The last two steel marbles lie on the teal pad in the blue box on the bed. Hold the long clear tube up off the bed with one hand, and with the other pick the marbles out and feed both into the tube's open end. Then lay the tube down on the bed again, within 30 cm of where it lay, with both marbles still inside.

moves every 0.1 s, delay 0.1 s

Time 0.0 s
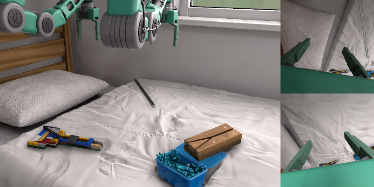C520 R526561589500600500586500449104e500530504 L435562635500600500586500449104e398535555

hold
B498499497
B492496487
B483491474
B474487461
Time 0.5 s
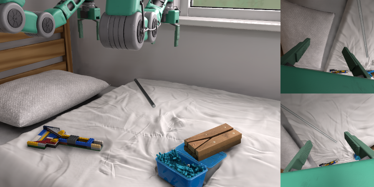C520 R528561585500600500585500447104e500530502 L438562633500600500585500447104e399535554

B465483449
B458481439
B453478431
B449477425
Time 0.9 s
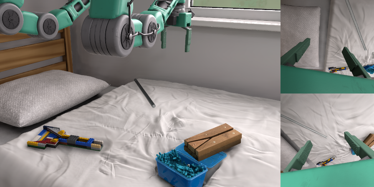C520 R537561554500600500576500435104e497530479 L455562615500600500576500435104e404535545

B446476421
B445476419
B446476420
B447477422
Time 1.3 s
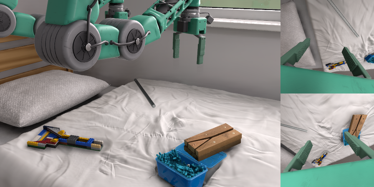C520 R541561507500600500559500419104e486530444 L476562585500600500559500420104e410535529

B451478428
B457480436
B463483445
B471486456
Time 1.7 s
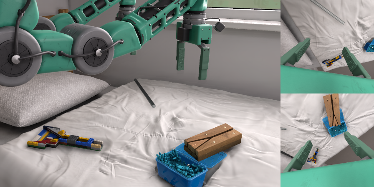C520 R536561462500600500540500408104e465530408 L488562552500600500540500409104e412535509

B479490468
B488494481
hold
hold
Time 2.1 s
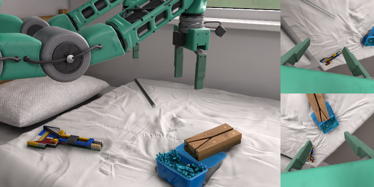C520 R532561449500600500534500406104e458530401 L490562542500600500534500406104e412535504

hold
hold
hold
R499503499500499500500 L501504504500505500460
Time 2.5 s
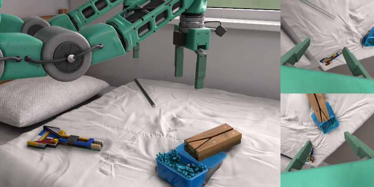C520 R532561450500600500535500406104e458530401 L491562543500600500535500406104e412535505

R498506497500498500500 L503507508500510501460
R497511495500497500500 L505512512501515501460
R497512494500496500500 L506514514501518501460
R495516493500495500500 L506516516501520501460
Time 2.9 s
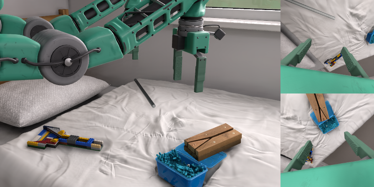C520 R531564448500600500537500407104e457532400 L492566546499600501520501402091e414535506

R494518492500495500500 L506515516501520501465
R494520491500495500500 L506515516501520501500
R494520491500494500500 L506515516501520501500
R494520491500494500500 L507515516501520501500
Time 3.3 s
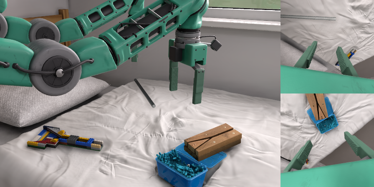C520 R529571445500600500544500410104e454536397 L495572552497600502492502400055e417537508

R494520491500494500500 L507515516501519501500
R494520491500494500500 L506516516501519501500
R494521491500494500500 L506516516501520501500
R494521491500494500500 L506515516501520501500
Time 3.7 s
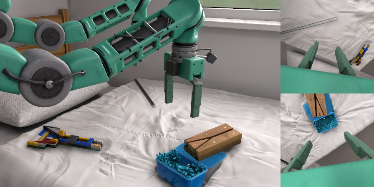C520 R527579441500600500552500414104e449541394 L497578559496600504465502406052e420538511

R494521491500495500500 L507515516501520500500
R495521493500495500500 L507515516501520500500
R496521493500496500500 L506516516501520501500
R496522494500496500500 L507515516501520501500e507497506
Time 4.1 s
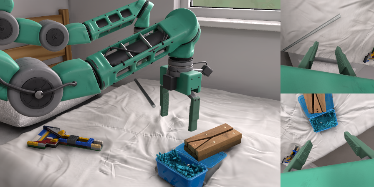C520 R524588438500600500558500418104e445545391 L500584565496600505440502420052e422539513

R497522496500497500500 L507515516501519501500e506496506
R498520497 L507515516501519501500
R499518498500499500500 L506515516501520501500
R500514499500499500500 L507514516501520501500
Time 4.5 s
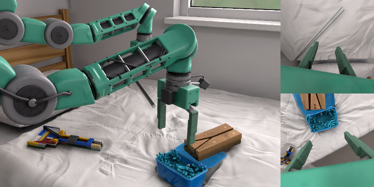C520 R523596436500600500561500420104e443548390 L503591572496600507421501439052e426538516

R500512500 L507516516501520501500
R500509499 L507516516501520500500
R500506500 L507516516501520500500
R500504500 L506518515501518501500
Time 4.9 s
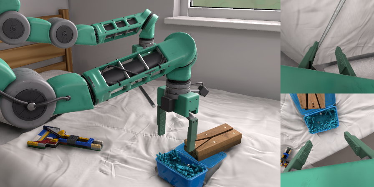C520 R523601436500600500561500421104e442550389 L505597578497600509407501464052e429537519

R500503500 L506521514501516501500
R500502500 L504521510501511500500
L501518505
R499501500 L500512502
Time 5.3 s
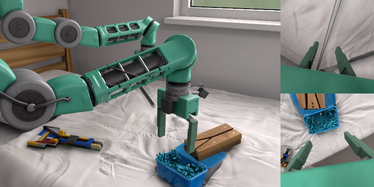C520 R523602436500600500561500421104e442550389 L507605583498599510402500482052e431538522

L500506501500500500500
hold
R501500500 L500501500
hold
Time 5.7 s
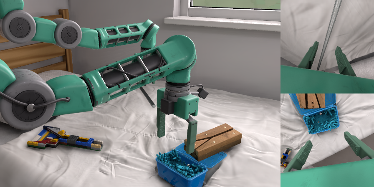C520 R523602436500600500561500421104e442550389 L507607584498599510402500483052e431538522

hold
hold
R501509505500500500460 L501511500500500500475
R503519511500499500460 L502522500500501500500
R505530518500499500460 L501530500
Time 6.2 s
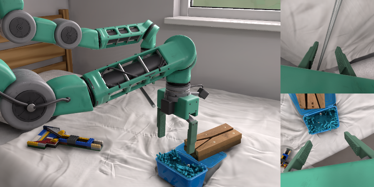C520 R523603437500600500561500421104e442550389 L508608584498599511402500483052e432539522

R506535522500499500500 L502529501
R506536522500499500460 L501529502
R505531519500499499460 L501525502
R503521514500499499460 L500517502
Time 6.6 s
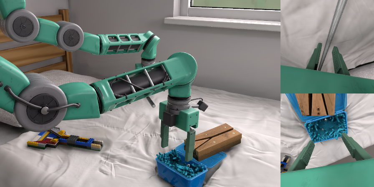C520 R526616444499600500562500422083e447553393 L508621584498599510401500483028e433541524

R501513508501500500460 L500510501500500499473
R501506504501500500460 L500504500
R501503501500500500466 L500503500
hold
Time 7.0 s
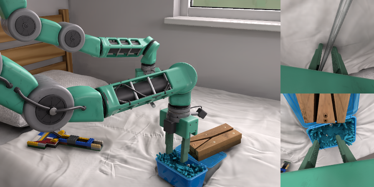C520 R526622448499600500563500422047e449555395 L508625584499599510401500483027e434542524

R500501500
L502501500
hold
hold
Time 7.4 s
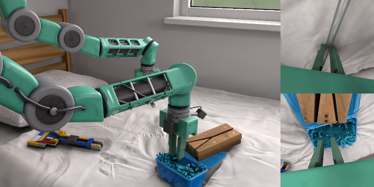C520 R526623449500600500563500422022e449555395 L507626584498599510401500483017e433542524

hold
hold
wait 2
R503499500
hold
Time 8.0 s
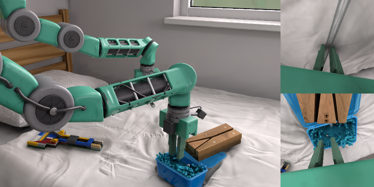C520 R526623449500600500563500422022e449555395 L507626584498599510401500483015e433542524

R503499500
L503501500501500500500
hold
hold
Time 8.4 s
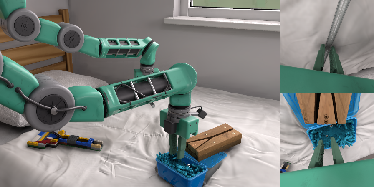C520 R527623449500600500563500422022e450555395 L507626584498599510401500483015e433542524

R501507500 L502487498500500500500
R500515500 L501473494499500500500
R499519500e501503500 L505459483496499499500e496490494
R501516501501500499500e500502500 L507456470492499499500e497488493
